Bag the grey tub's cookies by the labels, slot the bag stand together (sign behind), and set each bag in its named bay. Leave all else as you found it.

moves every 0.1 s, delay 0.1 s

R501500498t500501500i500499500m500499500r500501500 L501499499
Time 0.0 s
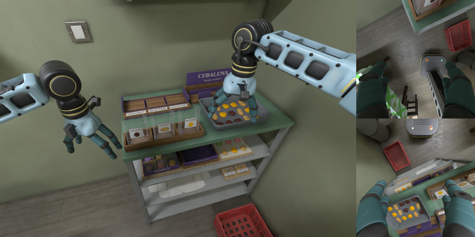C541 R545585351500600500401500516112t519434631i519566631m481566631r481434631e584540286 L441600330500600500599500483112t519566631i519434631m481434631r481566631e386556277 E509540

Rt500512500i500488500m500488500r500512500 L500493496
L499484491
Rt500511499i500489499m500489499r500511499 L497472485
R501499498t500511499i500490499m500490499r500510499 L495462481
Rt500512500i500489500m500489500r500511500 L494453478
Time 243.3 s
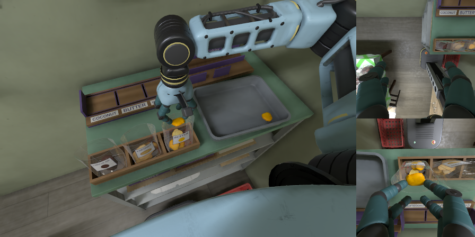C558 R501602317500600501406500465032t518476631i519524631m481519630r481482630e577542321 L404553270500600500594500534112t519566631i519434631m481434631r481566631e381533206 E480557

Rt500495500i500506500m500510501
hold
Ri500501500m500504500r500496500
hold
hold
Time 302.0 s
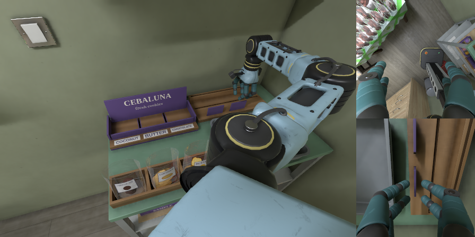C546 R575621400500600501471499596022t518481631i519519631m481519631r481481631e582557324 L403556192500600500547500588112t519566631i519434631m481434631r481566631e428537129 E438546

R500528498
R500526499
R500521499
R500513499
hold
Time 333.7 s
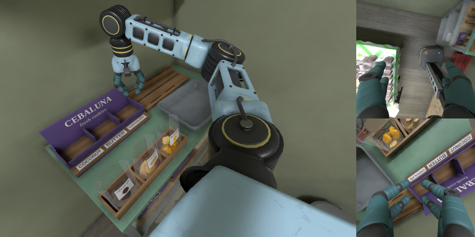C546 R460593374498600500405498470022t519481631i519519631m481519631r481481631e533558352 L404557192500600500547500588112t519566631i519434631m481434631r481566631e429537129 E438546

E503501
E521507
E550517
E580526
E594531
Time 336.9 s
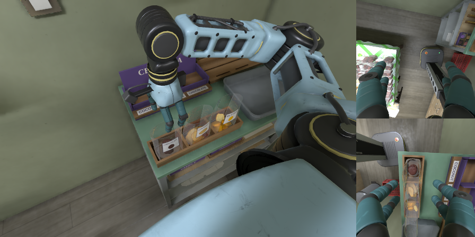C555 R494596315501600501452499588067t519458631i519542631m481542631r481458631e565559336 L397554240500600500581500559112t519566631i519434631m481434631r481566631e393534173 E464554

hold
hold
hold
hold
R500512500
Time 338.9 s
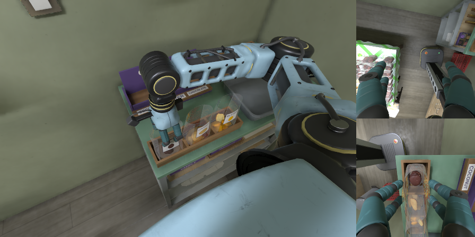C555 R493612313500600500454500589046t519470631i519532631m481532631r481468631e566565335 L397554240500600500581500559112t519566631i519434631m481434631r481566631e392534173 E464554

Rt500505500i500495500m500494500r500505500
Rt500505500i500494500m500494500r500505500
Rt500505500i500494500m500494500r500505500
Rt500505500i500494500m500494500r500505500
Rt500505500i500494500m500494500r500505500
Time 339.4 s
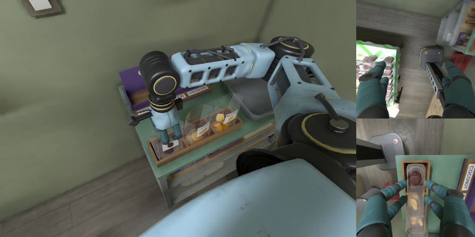C555 R493612313500600500454500589029t519478631i519523631m481524631r481476631e566565335 L397554240500600500581500559112t519566631i519434631m481434631r481566631e392534173 E464554

Rt500505500i500494500m500494500r500505500
Rt500505500i500494500m500494500r500505500
Rt500505500i500494500m500494500r500505500
Rt500505500i500494500m500494500r500505500
Rt500505500i500494500m500494500r500505500
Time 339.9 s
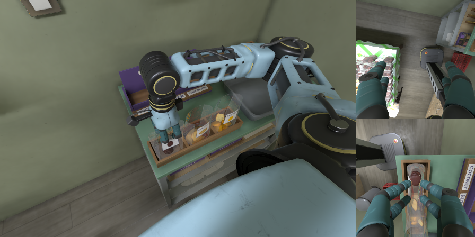C555 R493612313500600500454500589013t519486631i519515631m481515632r481483631e566565335 L397554240500600500581500559112t519566631i519434631m481434631r481566631e392534173 E464554

Rt500505500i500494500m500494500r500505500
Rt500505500i500494500m500494500r500505500
Rt500505500i500494500m500494500r500505500
Rt500505500i500494500m500494500r500505500
Rt500505500i500493499m500494499r500505500
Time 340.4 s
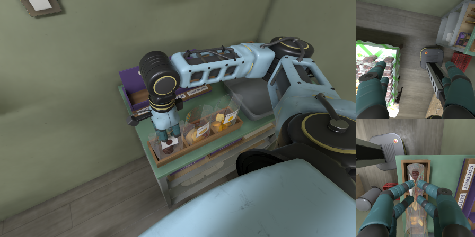C555 R493612313500600500454500589001t519491631i519509632m481507632r481489631e566565335 L397554240500600500581500559112t519566631i519434631m481434631r481566631e392534173 E464554

Rt500507500i500492499m500493500r500506500
Rt500502499i500496498m500493499r500507499
Rm500496498r500506499
Rt500509496i500488495m500490495r500509496
Rt500512495i500484493m500485492r500514493
Rt500514494i500480491m500481490r500517491
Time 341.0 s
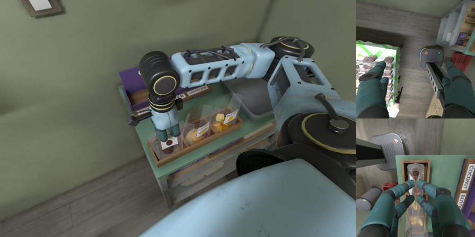C555 R493612313500600500454500589000t519493632i519509633m481507633r481490633e566565335 L397554240500600500581500559112t519566631i519434631m481434631r481566631e392534173 E464554

hold
Rr500517492
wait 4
R501500500
hold
hold
Rt500514494
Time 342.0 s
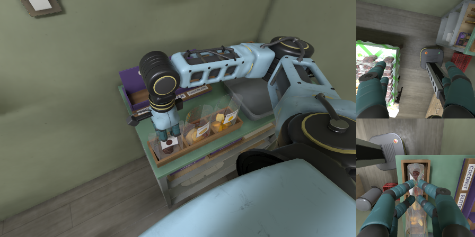C555 R493612313500600500454500589000t519493632i519509633m481508633r481492631e566565335 L397554240500600500581500559112t519566631i519434631m481434631r481566631e392534173 E464554

hold
R501499500
R501489500e498494501
R501477500e497489502
R501463499e495483503
R500454500
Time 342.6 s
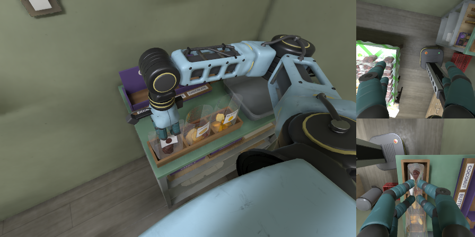C555 R493608314500600500454499589000t519492633i519509633m481508633r481491632e566562335 L397554240500600500581500559112t519566631i519434631m481434631r481566631e392534173 E464554

R497455508
R491462518
R484476533
R479487546
R485495556
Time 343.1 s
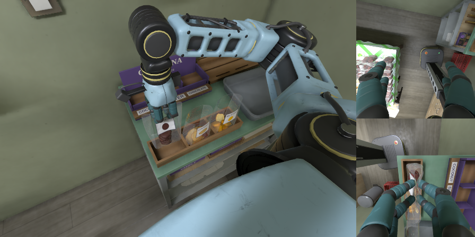C555 R490593320500600500454500589000t519493633i519509633m481508633r481491632e562557337 L397554240500600500581500559112t519566631i519434631m481434631r481566631e392534173 E464554

R496498561
R515499560
R533500555
R546500550
R552500546
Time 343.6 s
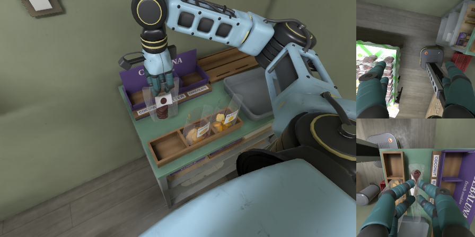C555 R492592344499600499454500589000t519492633i519509633m481508633r481491632e568557335 L397554240500600500581500559112t519566631i519434631m481434631r481566631e393535172 E464554

R554499545
R554499544
R554500544
R553499544
R548499548
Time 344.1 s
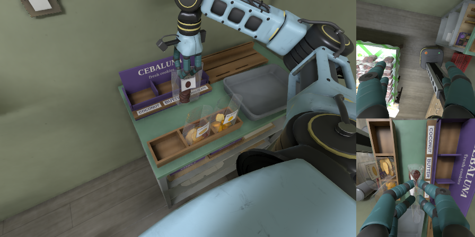C555 R512592361499600500454500589000t518493633i519509633m481508633r481492631e579557330 L397554240500600500581500559112t519566631i519434631m481434631r481566631e392535173 E464554

R539499552e501496500
R521500557e482496511
R502501561
R487501559
R479501554
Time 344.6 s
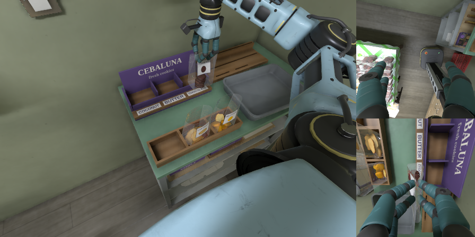C555 R524592385499600499454501589000t518493633i519509633m481508633r481492631e574555333 L397554240500600500581500559112t519566631i519434631m481434631r481566631e392534173 E464554

R478500544
R481499534
R487499521
hold
hold
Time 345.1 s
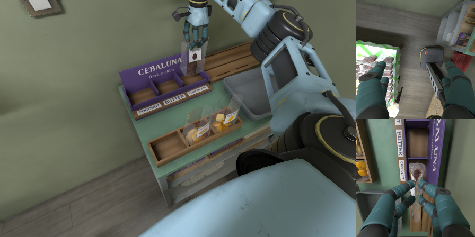C555 R518592401499600499454501589000t518493633i519509633m481508633r481492631e558553337 L397554240500600500581500559112t519566631i519434631m481434631r481566631e393534172 E464554

hold
hold
hold
hold
hold
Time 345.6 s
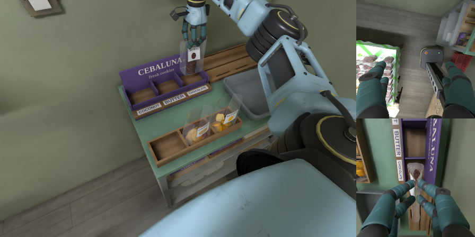C555 R517592402500600500454500589000t518493633i519509633m481508633r481492631e556553337 L397554240500600500581500559112t519566631i519434631m481434631r481566631e392534172 E464554

hold
R500499498
hold
hold
hold
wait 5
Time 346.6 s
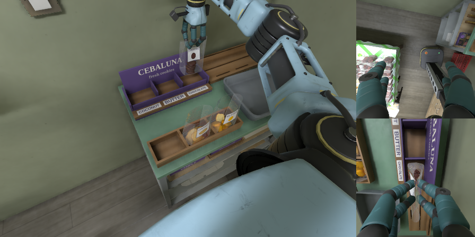C555 R517592402500600500454500589000t518493633i519509634m481508633r481492631e556553337 L397554240500600500581500559112t519566631i519434631m481434631r481566631e392534172 E464554

hold
hold
hold
hold
hold
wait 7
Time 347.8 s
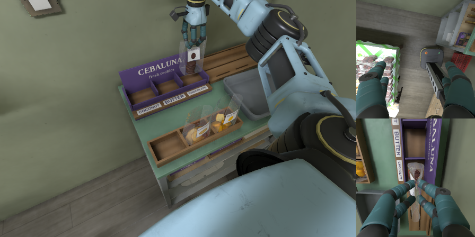C555 R517592402500600500454500589000t518493633i519509634m481508633r481492631e556553337 L397554240500600500581500559112t519566631i519434631m481434631r481566631e392534172 E464554

hold
hold
hold
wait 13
R501510498
R501520498500501500500
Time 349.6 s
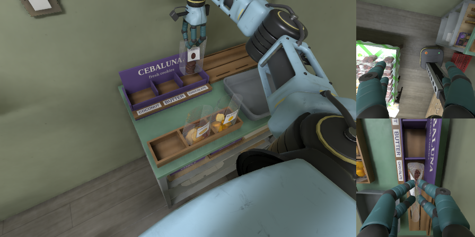C555 R517592402500600500454500589000t518493633i519509634m481508633r481492631e556553337 L397554240500600500581500559112t519566631i519434631m481434631r481566631e392534172 E464554

R501530497
R501533498
R501531498
R501526498
R501516498
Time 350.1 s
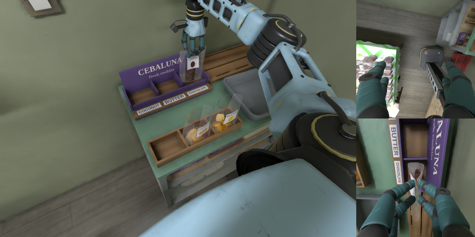C555 R517604401500600500455500589000t518493633i519509634m481508633r481492631e558559337 L397554240500600500581500559112t519566631i519434631m481434631r481566631e392534172 E464554

hold
hold
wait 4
Rt501513494m500480490r500514494
Rt501504497i500490494m500490494r500505497
Rt501487499i500509498m500510498r500488500
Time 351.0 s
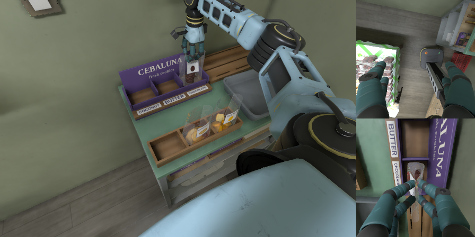C555 R517607401500600500455500589000t518493632i519509633m481509633r481492631e559559337 L397554240500600500581500559112t519566631i519434631m481434631r481566631e392534172 E464554

Rt501478499i500522498m500523498r500476500
Rt500475500i500525499m500526499r500475501
Rt500484499i500518499m500518499r500483500
Ri500508499m500508499
hold
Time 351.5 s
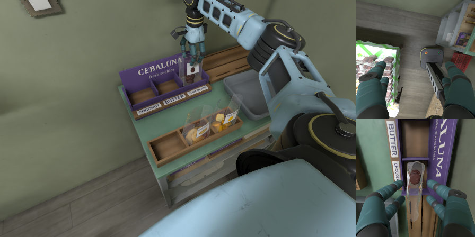C555 R517607401500600500455500589048t519468631i519532631m481532631r481468631e559559337 L397554240500600500581500559112t519566631i519434631m481434631r481566631e392534172 E464554

Rr500499500
hold
hold
hold
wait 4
R500488499
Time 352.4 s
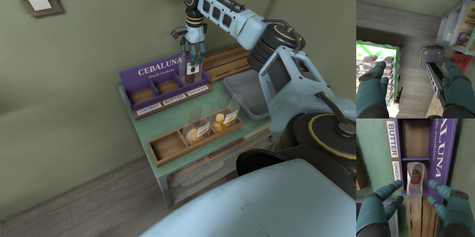C555 R517607401500600500455500589050t519467631i519533631m481533631r481467631e559559337 L397554240500600500581500559112t519566631i519434631m481434631r481566631e392534172 E464554

R500476498
R500463497e497483502
R501458492t500494500i500507500m500506500r500494500
R502465480t500491500i500509500m500509500r500491500
R502476465
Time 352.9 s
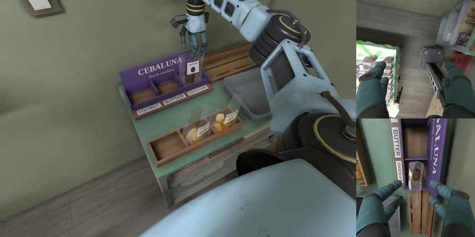C555 R517594399500600500455499589060t519462631i519537631m481537631r481462631e560554337 L397554240500600500581500559112t519566631i519434631m481434631r481566631e393534172 E464554

R503489450
R504496439
R505500433
R504501431
R503502431
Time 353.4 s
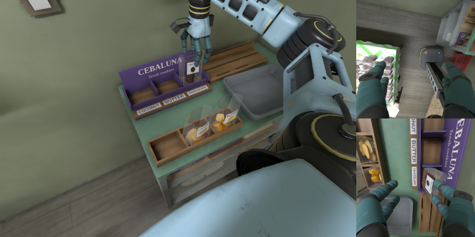C555 R518591376500600502455498589067t519458631i519541631m481542631r481458631e578556331 L397554240500600500581500559112t519566631i519434631m481434631r481566631e392534173 E464554

R503502431
R503502430
R504502430
R504502430
R504503432
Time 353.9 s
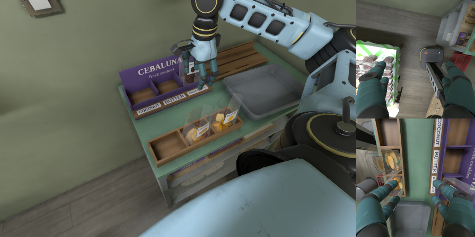C555 R519592351500600502455498589068t519458631i519542631m481542631r481458631e588555325 L397554240500600500581500559112t519566631i519434631m481434631r481566631e392534173 E464554

R503505437
R503509445
R502517460
R501522476498500500500
R501518488
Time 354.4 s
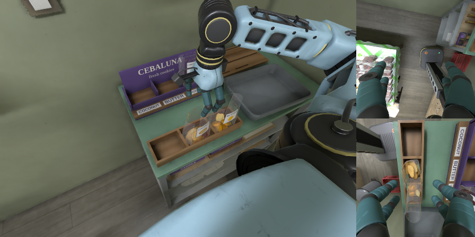C555 R520597329500600501455499589068t519458631i519542631m481542631r481458631e595554319 L397554240500600500581500559112t519566631i519434631m481434631r481566631e392534173 E464554

R501510495
hold
hold
hold
R500512499
R500525498
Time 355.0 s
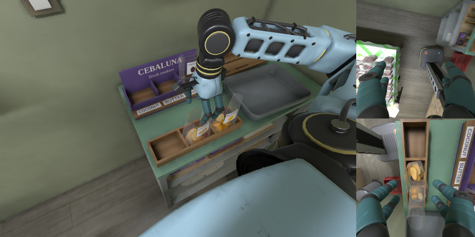C555 R520600327500600500455500589068t519458631i519542631m481542631r481458631e596554319 L397554240500600500581500559112t519566631i519434631m481434631r481566631e392534173 E464554

R500534498
R500533497
R500523498
hold
hold
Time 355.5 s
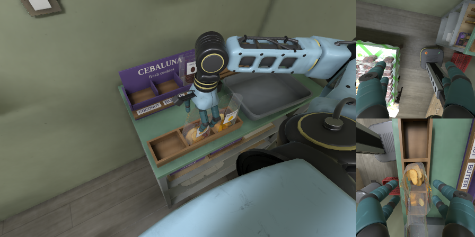C555 R520611327500600500455500589068t519458631i519542631m481542631r481458631e596556318 L397554240500600500581500559112t519566631i519434631m481434631r481566631e392534173 E464554

Rt500506500i500495500m500495500r500505500
hold
Rt500506500i500495500m500495500
Rt500505500i500495500m500495500r500505500
Rt500505500i500495500m500495500r500505500
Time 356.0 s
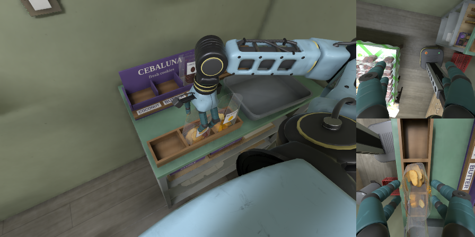C555 R520612327500600500455500589057t519464631i519537631m481537631r481462631e596556318 L397554240500600500581500559112t519566631i519434631m481434631r481566631e392534173 E464554

Rt500505500i500495500m500495500r500505500
Rt500505500i500495500m500495500r500505500
Rt500505500i500495500m500495500r500505500
Rt500505500i500495500m500495500r500505500
Rt500505500i500495500m500495500r500505500
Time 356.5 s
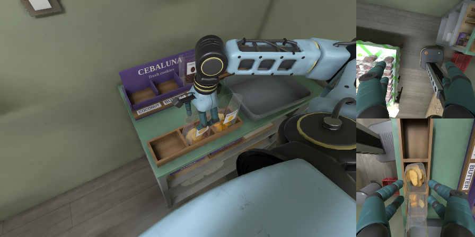C555 R520612327500600500455500589042t519472631i519530631m481530631r481469631e596556318 L397554240500600500581500559112t519566631i519434631m481434631r481566631e392534173 E464554

Rt500504500i500495500m500495500r500505500
Rt500504500i500495500m500495500r500506500
Rt500504500i500495500m500495500r500506500
Rt500504500i500495500m500495500r500506500
Rt500504500i500495500m500495500r500506500
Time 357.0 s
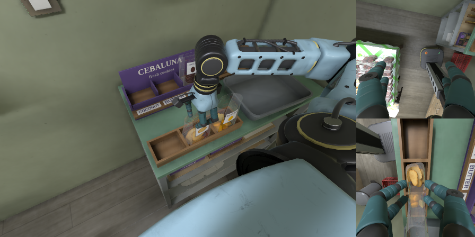C555 R520612327500600500455500589030t519478631i519524631m481524631r481476631e596556318 L397554240500600500581500559112t519566631i519434631m481434631r481566631e392534173 E464554

Rt500504500i500495500m500495500r500506500
Rt500504500i500495500m500495500r500506500
Rt500504500i500495500m500495500r500506500
Rt500504500i500495500m500495500r500506500
Rt500504500i500495500m500495500r500506500
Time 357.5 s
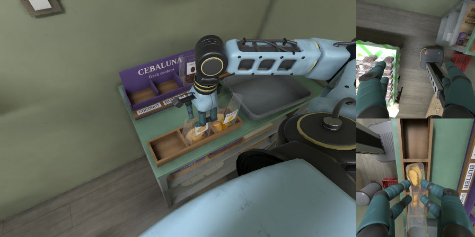C555 R520612327500600500455500589017t519484631i519517631m481517631r481485631e596556318 L397554240500600500581500559112t519566631i519434631m481434631r481566631e392534173 E464554

Rt500504500i500495500m500495500r500506500
Rt500504500i500495500m500495500r500506500
Rt500504500i500495500m500495500r500506500
Rt500504500i500495500m500495500r500506500
Rt500504500i500495500m500494500r500506499
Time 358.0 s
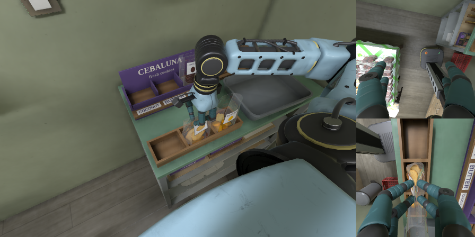C555 R520612327500600500455500589002t519491631i519509631m481511632r481493632e596556318 L397554240500600500581500559112t519566631i519434631m481434631r481566631e392534173 E464554

Rt500505500i500495500m500493499r500507499
Rt500506500i500494500m500494499
Rt500507499i500492499m500496498r500504498
Rt500506497i500491496m500489496r500510496
Rt500510495i500485493m500483493r500516493
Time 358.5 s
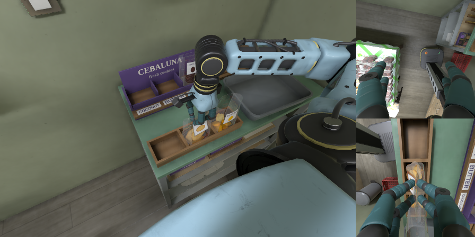C555 R520612327500600500455500589000t519492633i519509634m481511633r481494633e596556318 L397554240500600500581500559112t519566631i519434631m481434631r481566631e392534173 E464554

Rt500513494i500481491m500479491r500520491
hold
hold
Ri500481491
Rr500519490
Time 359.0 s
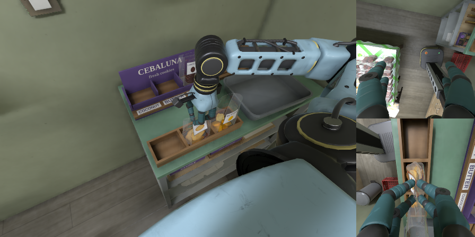C555 R520612327500600500455500589000t519492632i519508633m481511634r481494633e596556318 L397554240500600500581500559112t519566631i519434631m481434631r481566631e392534173 E464554

hold
hold
hold
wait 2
R501500500
hold
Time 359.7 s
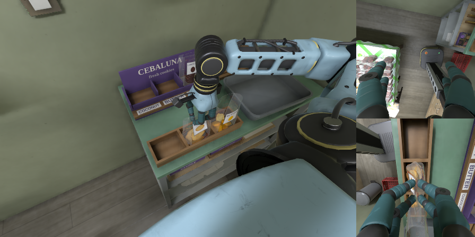C555 R520612327500600500455500589000t519493632i519509634m481511634r481494633e596556318 L397554240500600500581500559112t519566631i519434631m481434631r481566631e392534173 E464554

hold
hold
hold
hold
hold
R500487499
